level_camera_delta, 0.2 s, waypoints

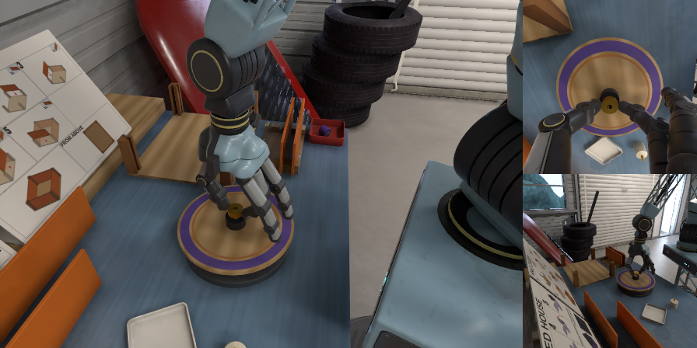R -48 456 459, 0 100 0, 90 0 -43, 27, tips 0 -26 176, 30 95 177, 0 24 178, -30 96 176. Camera 1383, 0 64 77, 100 0 0

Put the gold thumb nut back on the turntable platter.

R500501500500491500501t500499500i500500500m500500500r500500500
